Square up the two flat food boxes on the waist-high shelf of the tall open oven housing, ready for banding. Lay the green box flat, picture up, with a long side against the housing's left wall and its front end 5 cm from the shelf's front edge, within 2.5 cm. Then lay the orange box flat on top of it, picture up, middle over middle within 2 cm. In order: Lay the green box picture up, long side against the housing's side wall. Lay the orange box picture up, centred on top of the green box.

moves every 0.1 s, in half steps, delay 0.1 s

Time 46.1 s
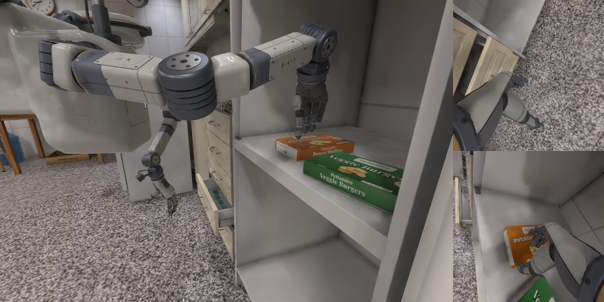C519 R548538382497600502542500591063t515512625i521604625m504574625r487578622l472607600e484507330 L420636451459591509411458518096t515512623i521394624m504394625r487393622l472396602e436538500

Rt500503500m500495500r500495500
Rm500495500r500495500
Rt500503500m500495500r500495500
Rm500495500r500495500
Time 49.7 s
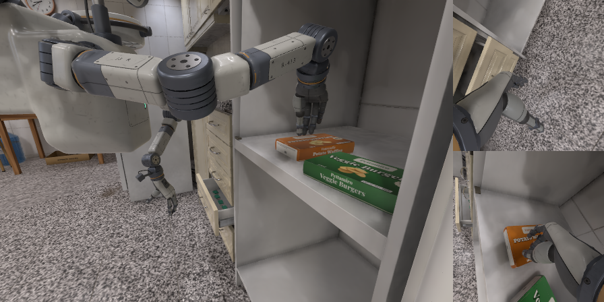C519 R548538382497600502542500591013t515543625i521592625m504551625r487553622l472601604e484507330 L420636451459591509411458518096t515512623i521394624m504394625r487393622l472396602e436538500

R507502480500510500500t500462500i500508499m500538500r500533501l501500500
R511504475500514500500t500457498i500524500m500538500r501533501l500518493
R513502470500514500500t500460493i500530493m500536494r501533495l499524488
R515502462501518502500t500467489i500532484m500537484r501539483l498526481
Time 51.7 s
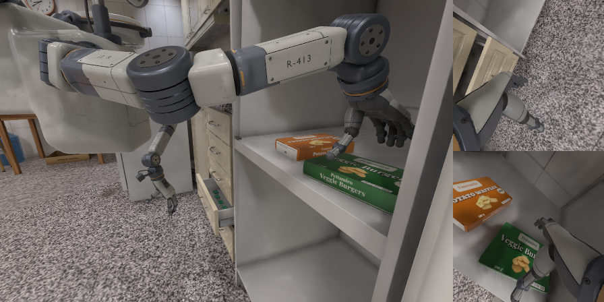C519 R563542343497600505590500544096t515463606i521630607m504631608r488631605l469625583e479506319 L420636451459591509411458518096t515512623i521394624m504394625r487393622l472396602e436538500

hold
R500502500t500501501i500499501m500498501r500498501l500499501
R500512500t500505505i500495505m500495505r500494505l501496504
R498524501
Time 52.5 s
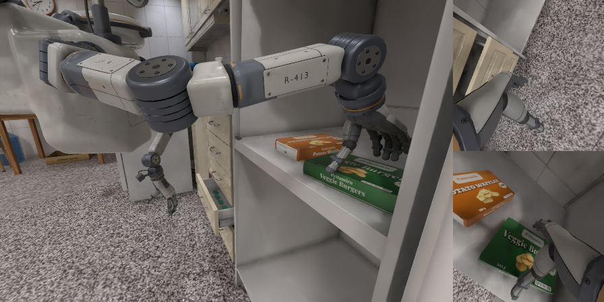C519 R563549342497600505589500545096t515469612i521624612m504625613r488625610l470621587e478509319 L420636451459591509411458518096t515512623i521394624m504394625r487393622l472396602e436538500

R500512500t500505502i500496502m500497501
Rt499500500i500501500m501500500
Rt500503502i500499500m500499500
Rt500506504i500497501m500498501
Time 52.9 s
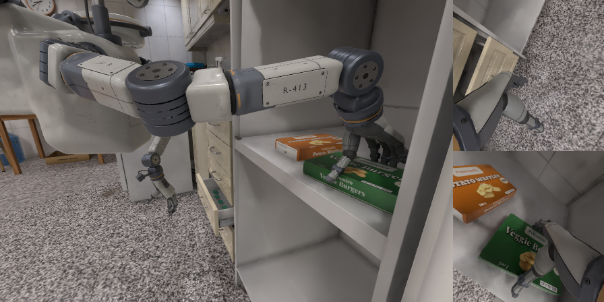C519 R563553342497600505589500545096t515471612i521621613m504623614r488625610l471620589e478510319 L420636451459591509411458518096t515512623i521394624m504394625r487393622l472396602e436538500

Ri500497502m500498501r500494504l501496504
Rt500501501i500499502m500497503r500495504
Rt500494497i500499502m500497503r500495504l501496504
Ri500497503m500497504r500496503l500495504
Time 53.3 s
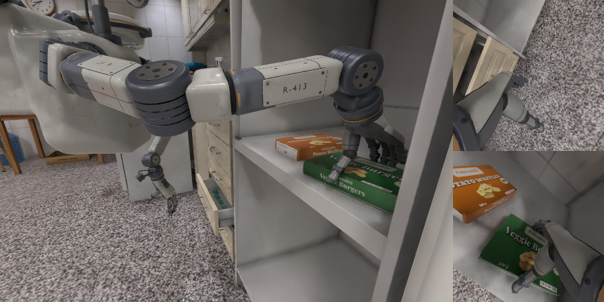C519 R563552342497600505589500545096t515475615i521620614m504621615r488620613l472617592e478510319 L420636451459591509411458518096t515512623i521394624m504394625r487393622l472396602e436538500

Ri500499500m500496503r500495503l500495504
Ri500500499m500495504r500499500l500495504
Ri500501499m500494503r500501499l500495504
Ri500502499m500499500r500501500l500497502
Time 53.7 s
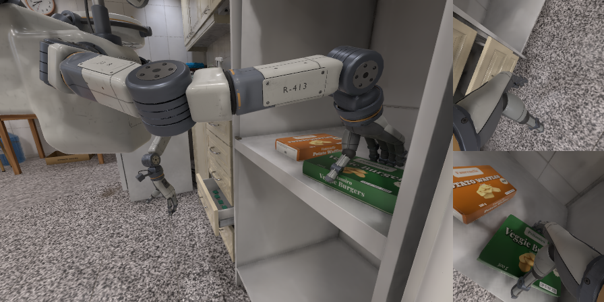C519 R563552342497600505589500545096t515470613i521619616m504617619r488617616l472612597e478510319 L420636451459591509411458518096t515512623i521394624m504394625r487393622l472396602e436538500

Rt500505503i500498501m500499500l500501499
Rt500511506i500495503m500497500r500499501
Rt500514507i500492504m500495501r500497501l500501499
Rt500511505r500497501
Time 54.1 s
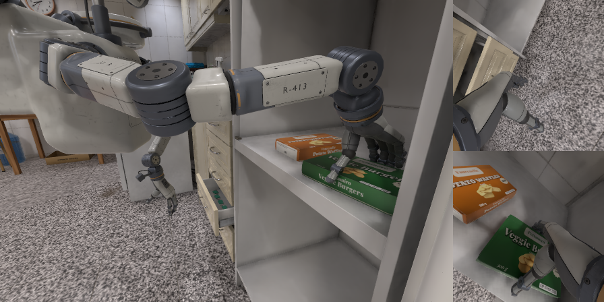C519 R563552342497600505589500545096t515474615i521618616m504615620r488618615l472610598e478510319 L420636451459591509411458518096t515512623i521394624m504394625r487393622l472396602e436538500

Rt500512504i500493503m500491503l500497502
Ri500492504m500490504l500497503
Rl500497503
R500500500500500500500t499510504i500492504m500490503
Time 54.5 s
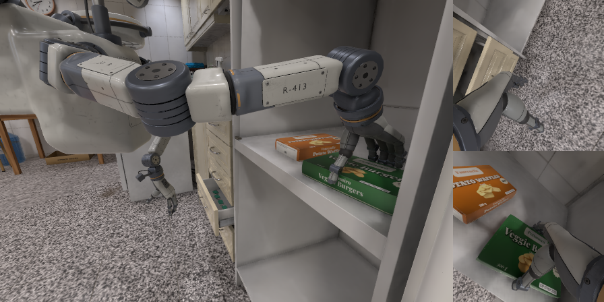C519 R563552342497600505589500545096t516479618i521615618m504613621r488615616l472608599e478510319 L420636451459591509411458518096t515512623i521394624m504394625r487393622l472396602e436538500

hold
R500500500
R500486500
R499466503501498502500
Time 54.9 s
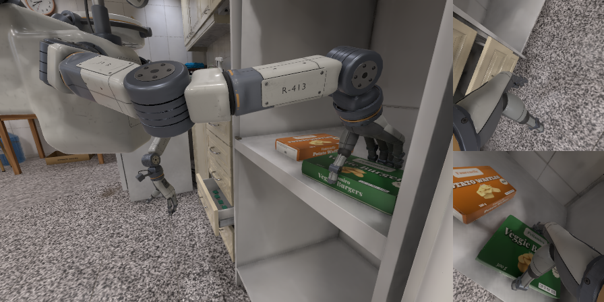C519 R563552342498600506589499545096t516479618i521615619m504613622r488615616l472607601e477510319 L420636451459591509411458518096t515512623i521394624m504394625r487393622l472396602e436538500

R496444514500486500500
R489434529500470500500t498509503
R476446560500458500500
R466466586499450498500
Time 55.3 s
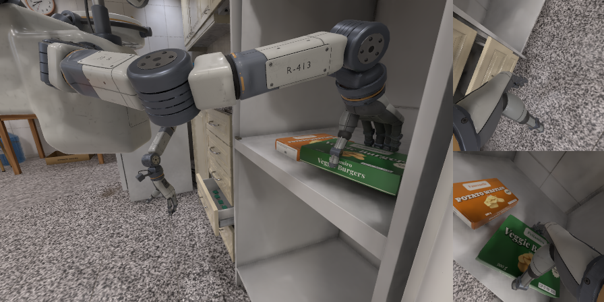C519 R562544344497600506586500551096t516479618i521615619m504613623r488615616l472606601e479506320 L420636451459591509411458518096t515512623i521394624m504394625r487393622l472396602e436538500

R460484603497448499500
R459494609498450501500
R456500613500452500500e517502534
R457500610500456500500
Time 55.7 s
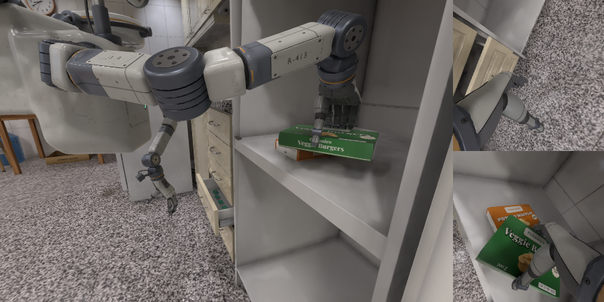C519 R554538366495600503558500582096t515479618i521615619m504613623r488615616l472606601e483506326 L420636451459591509411458518096t515512623i521394624m504394625r487393622l472396602e436538500

R457498610500458500500
R456498613501456502500
R455498611500454500500t498508502i500491503
R459498609500456500500
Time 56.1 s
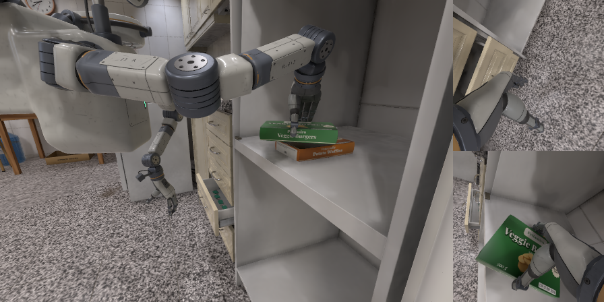C519 R545538388494600502532500595096t515479618i521615619m504613623r488615616l472606601e487506336 L420636451459591509411458518096t515512623i521394624m504394625r487393622l472396602e436537500

R458498612502454499500
R459500606502452499500
R466510586500456500500e504478588
R474520568500462500500t498506502r500499501e498474577
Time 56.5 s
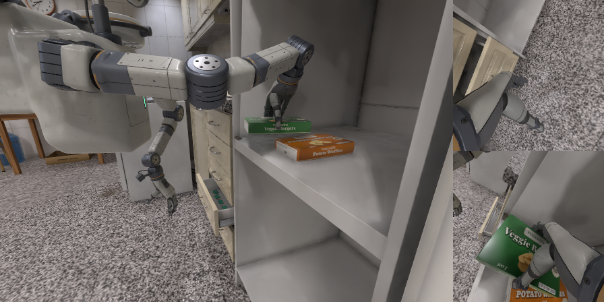C519 R535538414494600500493500600096t515480618i521615618m504613622r488615616l472606601e490505354 L420636451459591509411458518096t515512623i521394624m504394625r487393622l472396602e436537500

R486520540502476499500e498480549
R493516520502486499500
Rr500497501
R499502503
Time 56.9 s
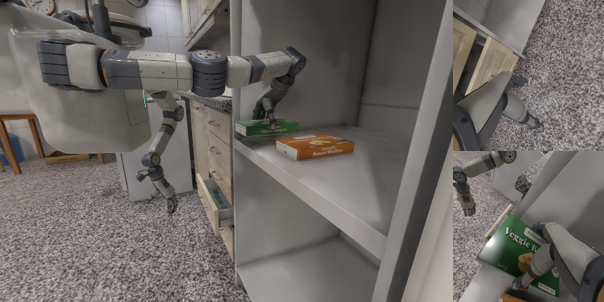C519 R531543424494600499472500596096t515480618i521615618m504613623r488615617l472606601e489501367 L420636451459591509411458518096t515512623i521394624m504394625r487393622l472396602e436538500

hold
hold
hold
R506498503501500495500
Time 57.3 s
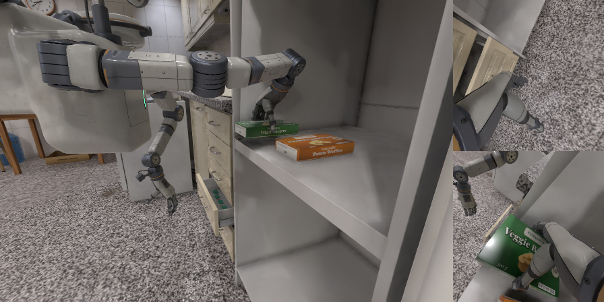C519 R531544425494600499471500596096t515479618i521615618m504613623r488614617l472606601e489501367 L420636451459591509411458518096t515512623i521394624m504394625r487393622l472396602e436538500

R515500505503498489500e503488501
R524504509504498484500e501488502
R530508513506500478500e501496502
R533516518508500477500e499500503 Le500502500
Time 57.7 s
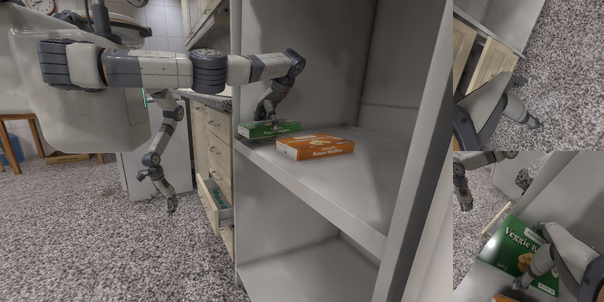C519 R534544426501600500470500595096t515479618i521615618m504613623r488614617l472606601e489499367 L420636451459591509411458518096t515512623i521394624m504394625r487393622l472396602e436537500

R535522517508498477500e498502504
R529524511505498481500i500491504r500497502e498508504
R519518510505498485500e498508501
R513522506503500489500e499514498
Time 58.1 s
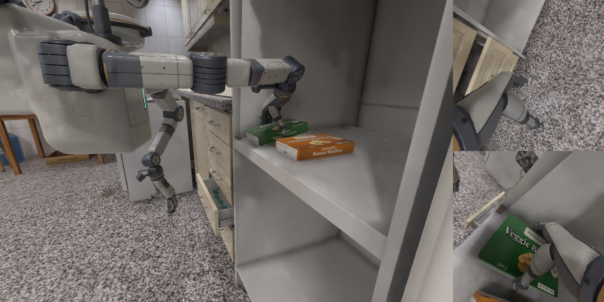C519 R541548429516599505469500595096t516479618i521615618m504613623r488614617l472606601e489500368 L420636451459591509411458518096t515512623i521394624m504394625r487393622l472396602e436538500

R509522504i500490504r500495502e497512502
R504512502501500497500e498506501
Re500502500
hold
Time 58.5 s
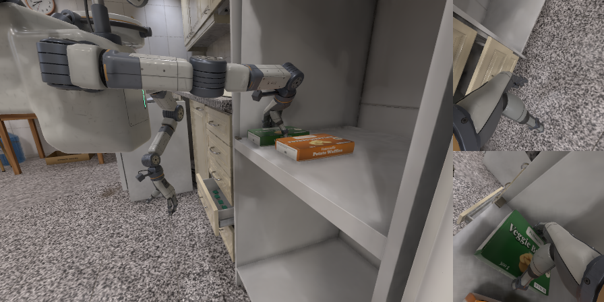C519 R543552430522597508469499595096t516479618i520615618m505613623r488613619l472606601e489502369 L420636451459591509411458518096t515512623i521394624m504394625r487393622l472396602e436538500

Rt496507502i502489504
R500506500t501505502i502492503m499493501r500497501
Rt498502500i500498501m500498500r500499500
Rt500499499i500502499m500501499r500501499l500501499
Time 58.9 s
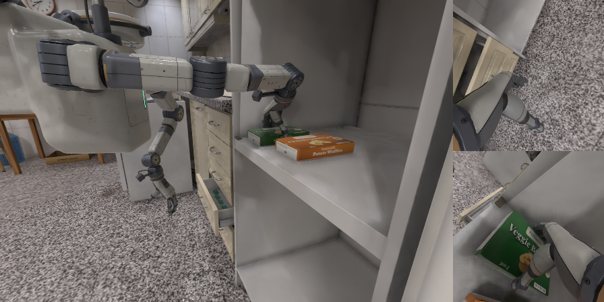C519 R543552430522597508469499595096t517479618i520615618m505613623r488613619l472606601e489502369 L420636451459591509411458518096t515512623i521394624m504394625r487393622l472396602e436538500

Rt504497498i500503498m500503498r500503498l500504497
Rt504495497i500505497m500505497r500505497l500504497
R500504500t500495497i500504497m499507494r500507495l500510493
Rt496497498i501503498m499505496
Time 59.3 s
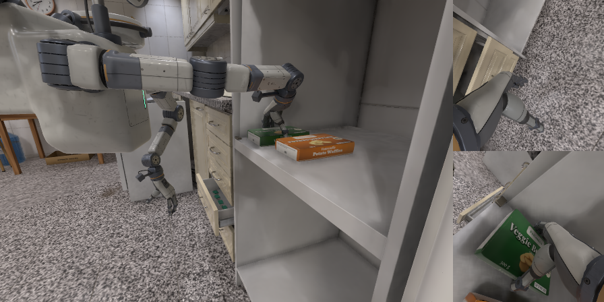C519 R543552430522597508469500595096t519476616i520619616m505616621r488615617l473606601e489502369 L420636451459591509411458518096t515512623i521394624m504394625r487393622l472396602e436538500

Rt495499499i501499500m499502498r500502498
Rt497501500i501498501l499504497
R500496500505500501500t499502501m500499500l499504497
R501490497514500504500i500499501
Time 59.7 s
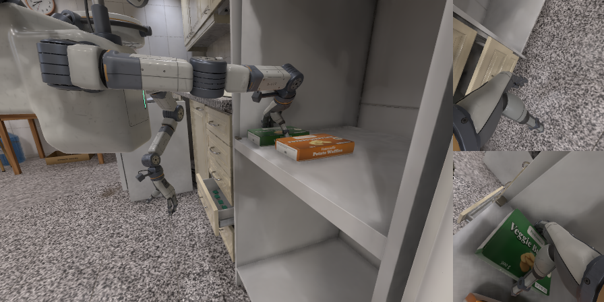C519 R543553430522597507469500595096t515472614i521620615m504621617r488621613l473614595e489502369 L420636451459591509411458518096t515512623i521394624m504394625r487393622l472396602e436538500

R501486495523500508500
R503482494531500510500e501506474
R504482491535500510500e501508469
R505482488539502508500e502520467
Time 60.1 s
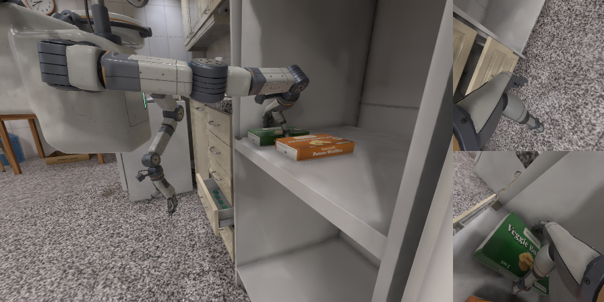C519 R543550430517596523469483594096t515474615i521620615m504620617r488621613l472616594e489504365 L420636451459591509411458518096t515512623i521394624m504394625r487393622l472396602e436538500

R502484492542502508500e497532470
R501486495542502508500
R498486501539502508500
R498484508538502506500
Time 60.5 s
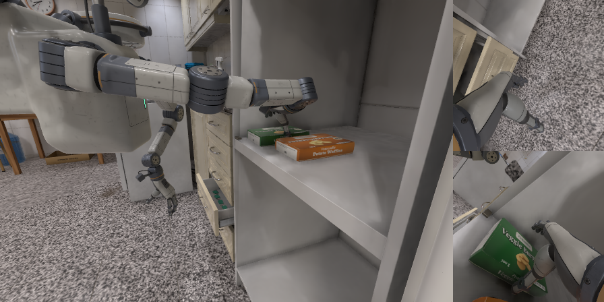C519 R544546430512586551473454584096t515474615i521620616m504620617r488621613l472616594e489510359 L420636451459591509411458518096t515512623i521394624m504394625r487393622l472396602e436538500

R495486515533502506500
R493490520526502506500
R492492523516502504500
R493496520508500502500
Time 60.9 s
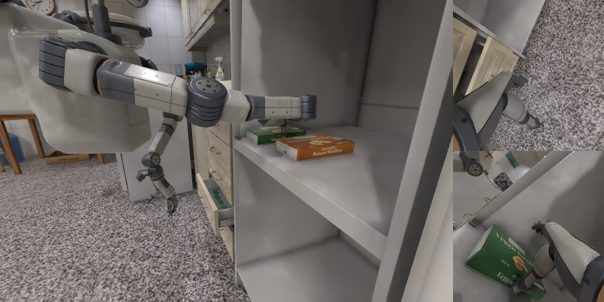C519 R543543433509571570477434571096t515474615i521620616m504620617r488621613l472616594e487516359 L420636451459591509411458518096t515512623i521394624m504394625r487393622l472396602e436538500

R495498515
R494498510503500501500
Rt503501501
Rt503502501
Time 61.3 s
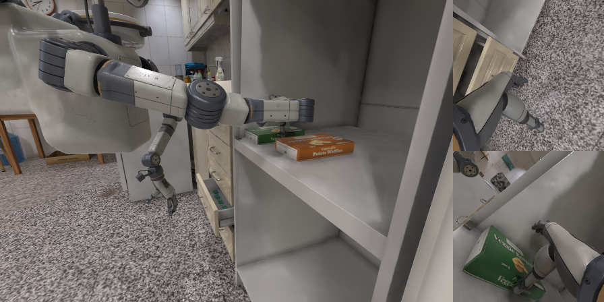C519 R542542435509569572478431569096t513473614i521620616m504620617r488621613l472616594e487517359 L420636451459591509411458518096t515512623i521394624m504394625r487393622l472396602e436538500

R495498507t504498499i500503498m500503498r500504498l499504496
R499490494500498500500i500503497
R504480475496498500500t504497498i500503498m500503498
R511462447482498497500
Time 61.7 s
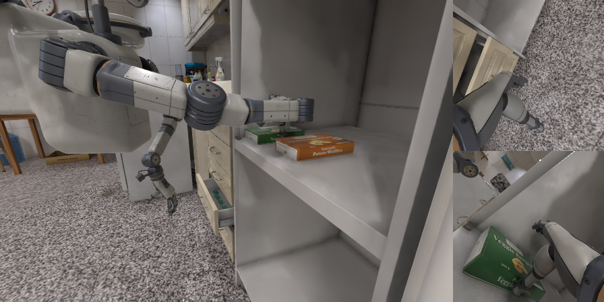C519 R542542435509569572478431569096t514472614i521621614m504622616r488623612l472617592e487517358 L420636451459591509411458518096t515512623i521394624m504394625r487393622l472396602e436538500

R510446430465496495500t499500500
R510450421450496494500t498501500
R508470417441496494500
R508494410436496497500e506422494
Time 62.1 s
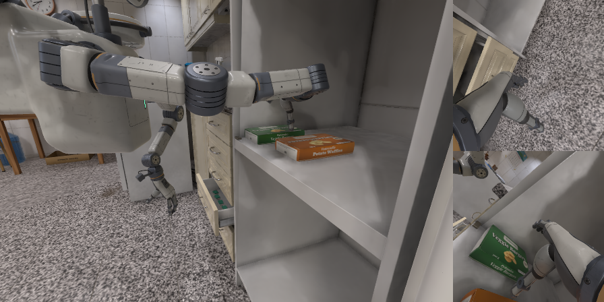C519 R544533422510581558474446580096t516470613i521623613m504624614r487624611l471618591e489506350 L420636451459591509411458518096t515512623i521394624m504394625r487393622l472396602e436538500

R506514406437498499500
R506534414449500499500
R505548424464500502500
R505544444479500503500
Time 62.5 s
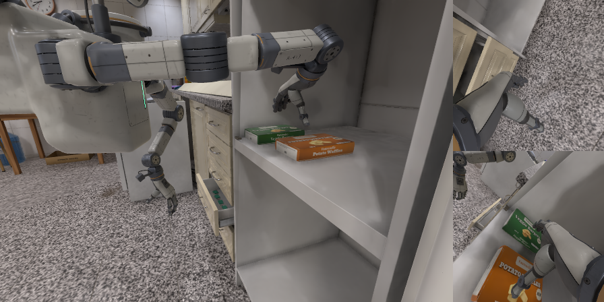C519 R546535399512598513471491595096t515470612i521623613m504624614r488624611l471619591e490494348 L420636451459591509411458518096t515512623i521394624m504394625r487393622l472396602e436537500

R504532468
R501518486497500499500
hold
R500500500
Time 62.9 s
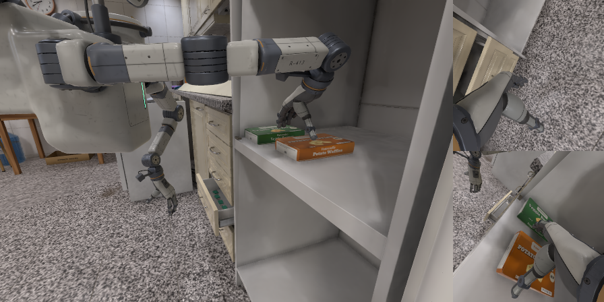C519 R547542390510599503471500596096t515470612i521623613m504624614r487624611l471619591e490496347 L420636451459591509411458518096t515512623i521394624m504394625r487393622l472396602e436537500

hold
hold
hold
hold
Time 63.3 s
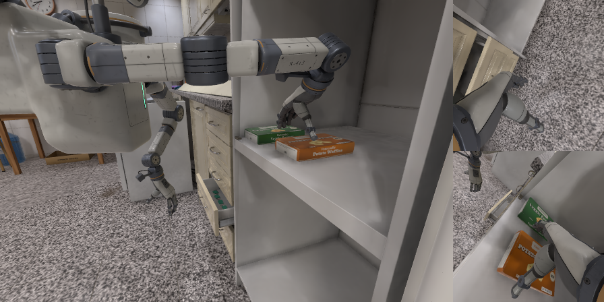C519 R547542389511599503472500596096t515470612i521623613m504624614r488624611l471619591e490496347 L420636451459591509411458518096t515512623i521394624m504394625r487393622l472396602e436537500

R498512501
R498526501
R500536500499500503500
R500540500
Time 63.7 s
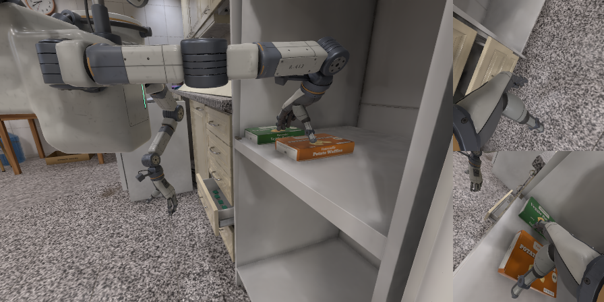C519 R547545390511599503471500596096t515470612i521623613m504624614r488624611l471619591e490497347 L420636451459591509411458518096t515512623i521394624m504394625r487393622l472396602e436537500

R498534501
R499524498
R502512499
hold
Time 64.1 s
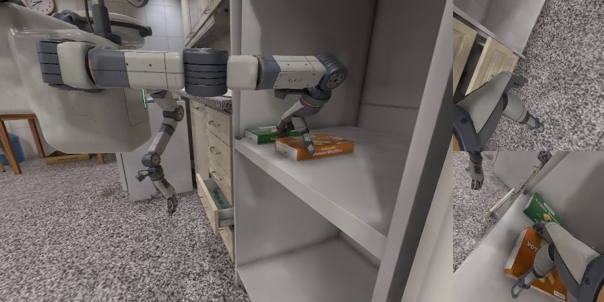C519 R547552390510599503471500596096t515470612i521623613m504624614r488624611l471619591e490501348 L420636451459591509411458518096t515512623i521394624m504394625r487393622l472396602e436537500

hold
hold
Rt500503502i500494504m500495504r500493504l500495505
hold
